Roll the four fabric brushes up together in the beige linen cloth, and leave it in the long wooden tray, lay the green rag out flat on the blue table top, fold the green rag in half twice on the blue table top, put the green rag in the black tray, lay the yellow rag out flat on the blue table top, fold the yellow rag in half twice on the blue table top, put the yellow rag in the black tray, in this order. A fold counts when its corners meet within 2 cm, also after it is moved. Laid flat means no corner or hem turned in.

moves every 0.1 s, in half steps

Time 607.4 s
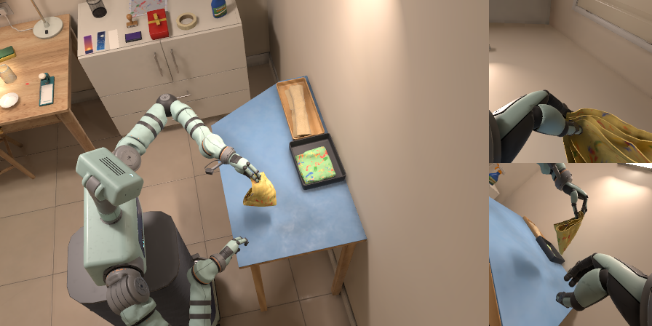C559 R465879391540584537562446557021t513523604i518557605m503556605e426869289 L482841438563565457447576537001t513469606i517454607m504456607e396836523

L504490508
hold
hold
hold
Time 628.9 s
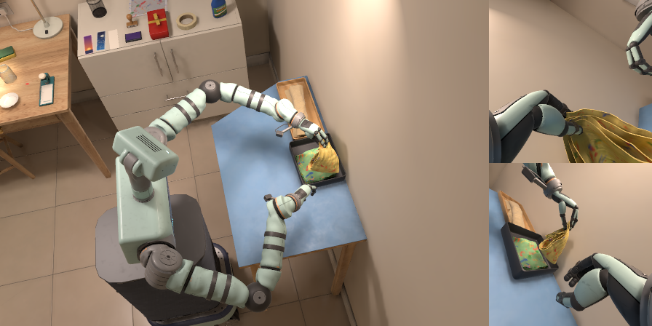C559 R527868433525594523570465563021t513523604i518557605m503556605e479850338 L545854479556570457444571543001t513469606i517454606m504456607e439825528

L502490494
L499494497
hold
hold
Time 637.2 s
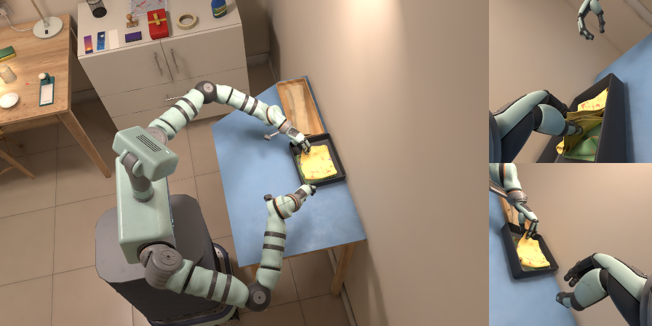C559 R527868433525594523570465563021t513523604i518557605m503556605e479850338 L530890496540587470431550553001t513469606i517455606m504456607e433831532

Lt500506498i501490499m500489498
Lt500510498i500488499m500488498
Lt500512499i500488499m500488499
Lt500508500i500494500m500494500
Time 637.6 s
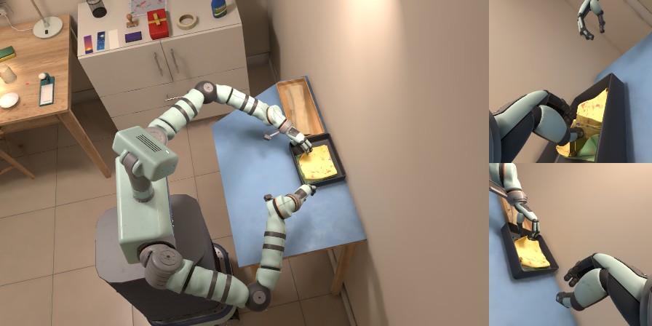C559 R527868433526594523570465563021t513523604i518557605m503556605e479850338 L530890496540587470431550553016t513474605i518446605m503446605e433831532

Lt500503500
hold
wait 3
L497494497
L497492497
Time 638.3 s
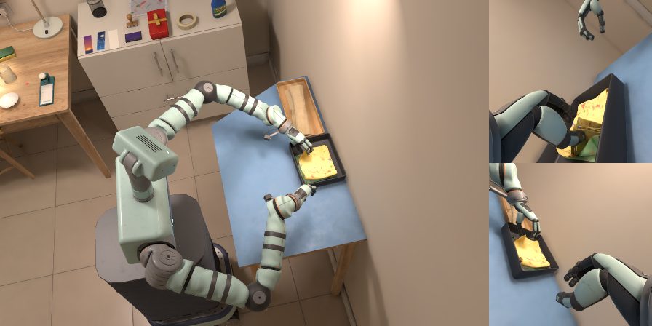C559 R527868433525594523570465563021t513523604i518557605m503556605e479850338 L530890496540587470431550553025t513479604i518442605m503442605e433831532

hold
hold
L498496499
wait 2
L494496500
L490496505
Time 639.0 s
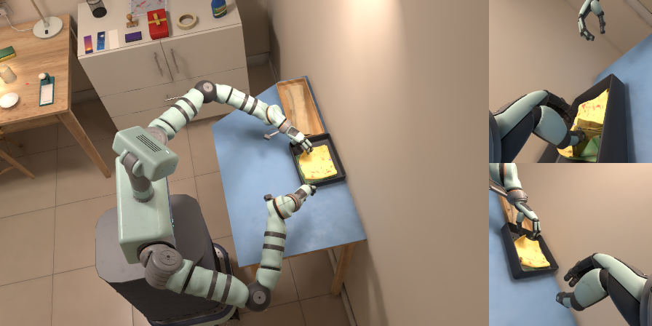C559 R527868433525594523570465563021t513523604i518557605m503556605e479850338 L530889496540587470431550553025t513479604i518442605m503442605e433831533

L487496508
L486494510
L484492512
L483492514
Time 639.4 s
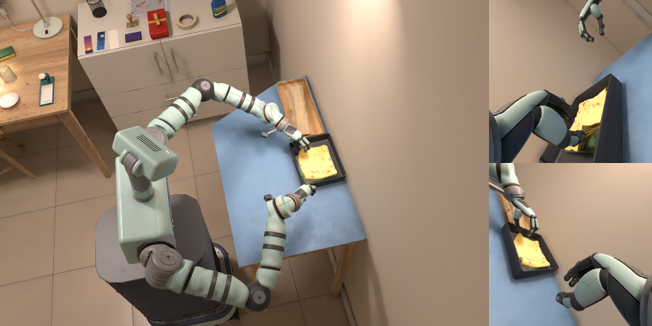C559 R527868433525594523570465563021t513523604i518557605m503556605e479850338 L527889499540587470431550553025t513479604i518442605m503442605e430830535

L484492512501500503500
L486490512503500503500
L487484508505502506500
L487482507507502511500
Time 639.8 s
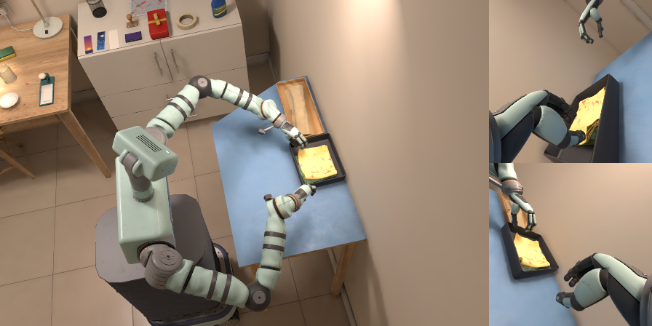C559 R527868433526594523570465563021t513523604i518557605m503556605e479850338 L525888501538588471430548554025t513479604i518442605m503442605e428826536

L490478505510500514500
L492476504510500514500
L493478502510500514500
L495480503511500512500
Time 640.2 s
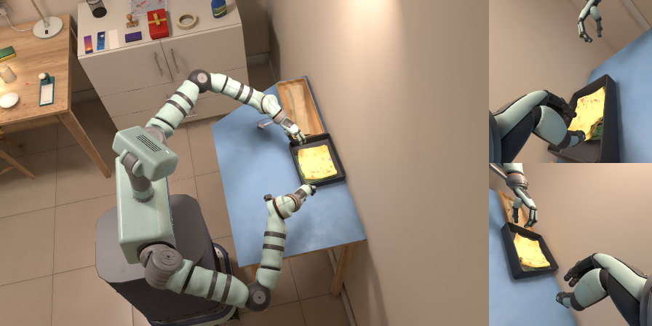C559 R527868433526594523570465563021t513523604i518557605m503556605e479850338 L522884503528593478426536557025t513479604i518442605m503442605e430816534

L496480501509500511500
L496480499507500511500
L498484499508500509500
L498488499506500506500
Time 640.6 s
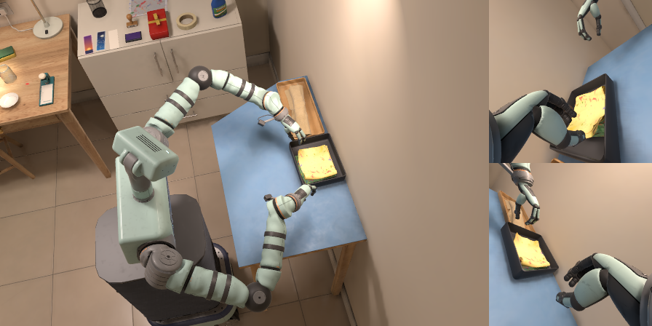C559 R527868433526594523570465563021t513523604i518557605m503556605e479850338 L522880504521596484424526559025t513479604i518442605m503442605e432809531

hold
hold
hold
hold
hold
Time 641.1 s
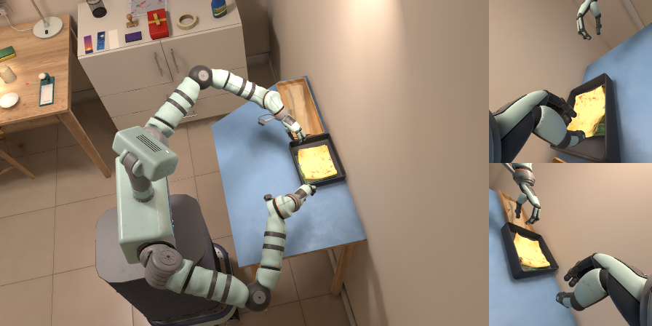C559 R527868433526594523570465563021t513523604i518557605m503556605e479850338 L522880504519597485423525559025t513479604i518442605m503442605e433808530

L491488495502496501500t500505500i500495500m500495500
L485480493501490503500t500511500i500489500m500489500
L482476492501488503500t500516500i500485500m500485500
L478474491503486503500t500518500i500483500m500482500
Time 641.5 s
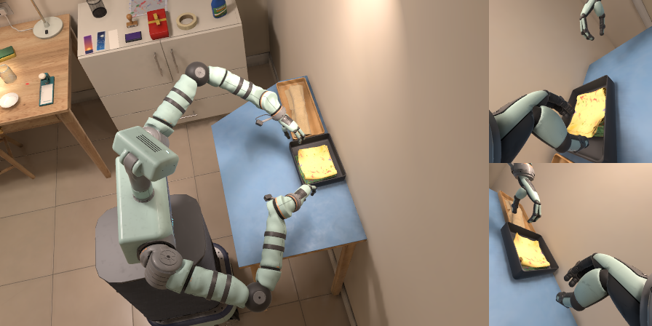C559 R527867433526594523570465563021t513523604i518557605m503556605e479850338 L519877503519597487420523555043t513488605i518432606m503432605e431803530

L474472488503484503500t500519500i500482500m500482500
L471472487501484503500t500517499i500487500m500483500
L471476487499484502500i500490498
L471478487500482500500
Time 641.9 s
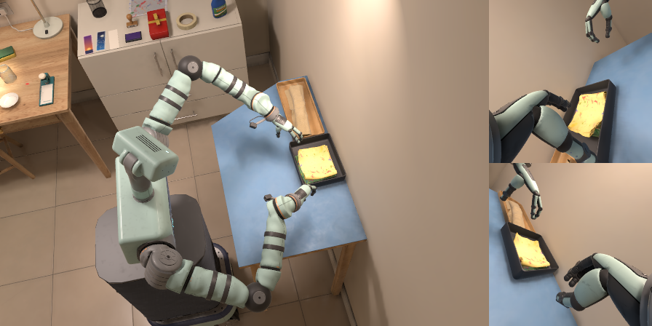C559 R527868433525594523570465563021t513523604i518557605m503556605e479850338 L513872501519598491412521543081t513509604i518414605m503411606e426793529

L469480484500482500500
L467480484500484500500
L468480482499484497500
L468482482499482497500e480486502
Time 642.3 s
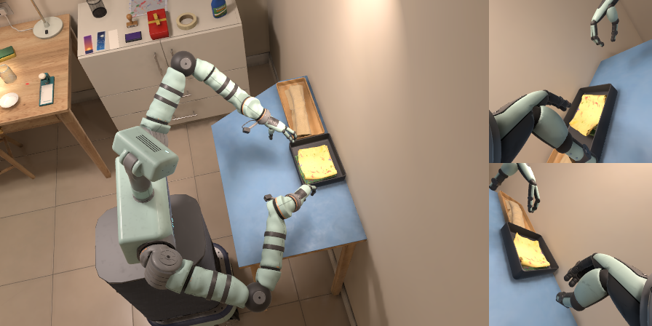C559 R527868433525594523570465563021t513523604i518557605m503556605e479850338 L506868497522597493408523530081t513510603i518414605m503410606e421786527

L469486484500484500500e477498512
L471490487500486500500e481506513
L474492488499488497500e486508512
L482492490499492497500e491508510
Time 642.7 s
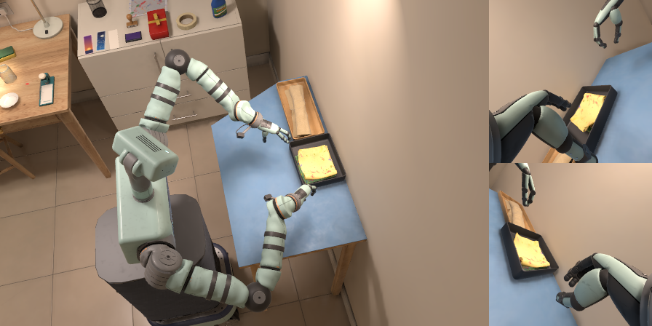C559 R527867433525594523570465563021t513523604i518557605m503556605e479850338 L501867495523597495405524521081t513510603i518414605m503410606e416786531

L490494493e496506505
L495498496500498500500
hold
hold
hold
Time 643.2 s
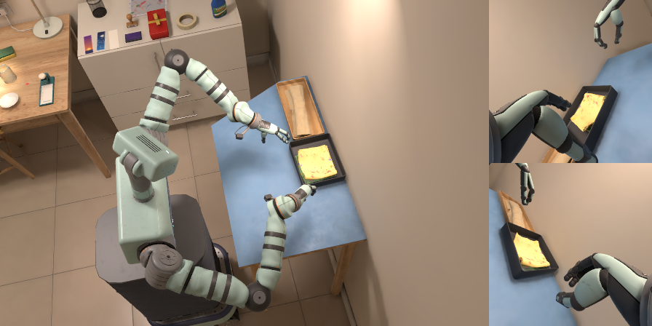C559 R527868433525594523570465563021t513523604i518557605m503556605e479850338 L500866494524597495405525519081t513510603i518414605m503410606e415787532

hold
hold
L499496497
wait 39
R494496494t500496500i500503500m500504500
R487494488t500490500i500509500m500510500
R482494484500502500500t500485500i500514500m500515500
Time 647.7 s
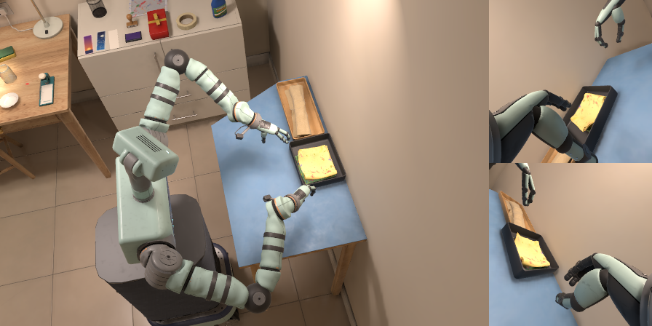C559 R525867432526594523569465563028t513520605i518560605m503560605e479850336 L500866494524597495405524519081t513510603i518414605m503410606e415787531

R481494481500504500500t500482500i500517500m500517500
R479494479500504500500t500481500i500518500m500518500
R477492478t500481499i500515500m500518500
R476492478500504500500t500486499i500511500m500514500
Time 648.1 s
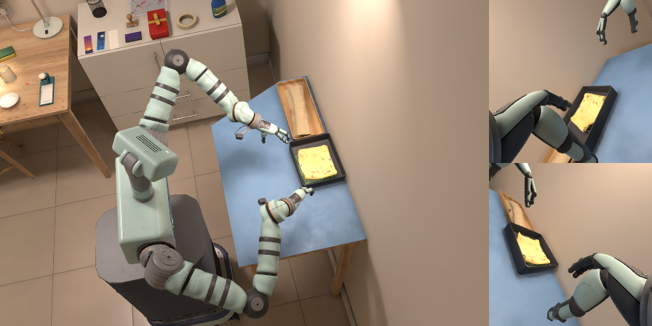C559 R521866428526594523571465561071t513497605i518581606m503581606e478850332 L500866494524597495405525519081t513510603i518414605m503410606e415787531

R475494480i500508499
R477494480500504500500t500497499
R477492478
R476492478497504501500
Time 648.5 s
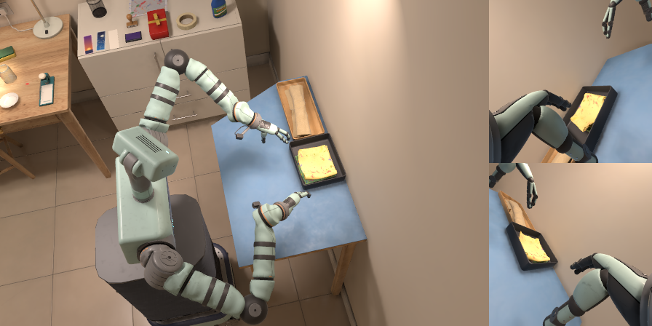C559 R516865423527594522573465559081t513490603i518589604m503589606e476850328 L500866494524597495405524519081t513510603i518414605m503410606e415787531

R476494478
R477494480500504500500
R477492480
R479492481500502500500
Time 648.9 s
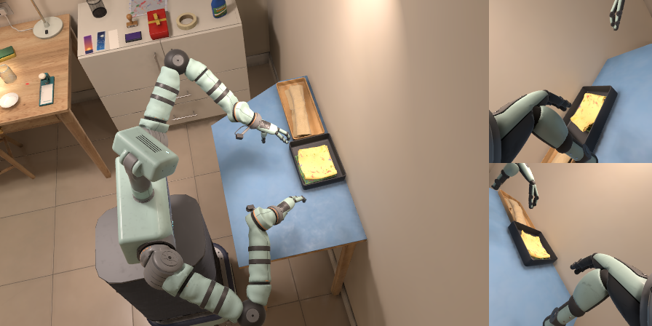C559 R511864419527594521574466557081t513490603i518589604m503589606e474850324 L500866494524597495405524519081t513510603i518414605m503410606e415787531

R483494482500502500500
R483494486500502500500
R487496490
R494496494500502500500
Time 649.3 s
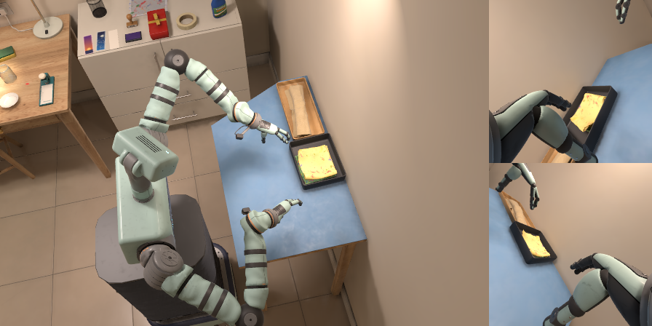C559 R509864416528594521575465556081t513490603i518589604m503589606e473849321 L500866494524597495405524519081t513510603i518414605m503410606e415787531

hold
hold
hold
hold
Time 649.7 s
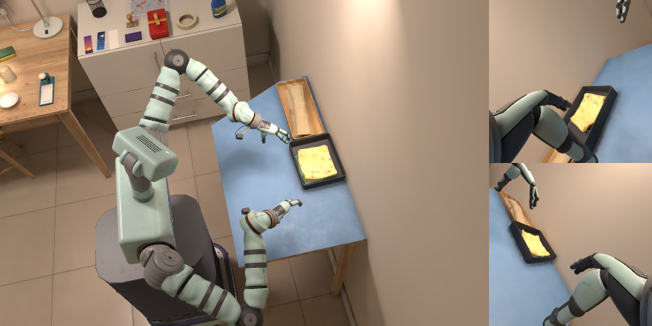C559 R508864415528594520576465556081t513490603i518589604m503589606e473849321 L500866494524597495405524519081t513510603i518414605m503410606e415787531

hold
hold
hold
hold
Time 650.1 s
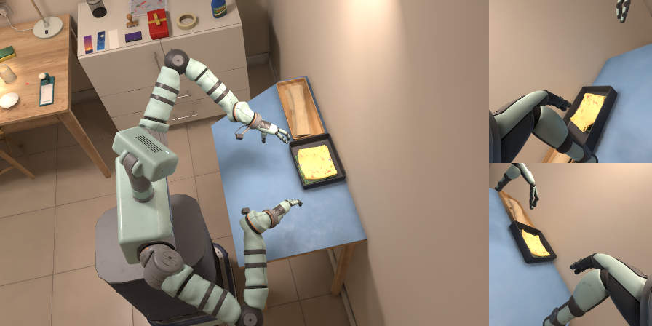C559 R508864415528594520576465556081t513490603i518589604m503589606e473849321 L500866494524597495405524519081t513510603i518414605m503410606e415787531

hold
hold
hold
hold
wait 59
done
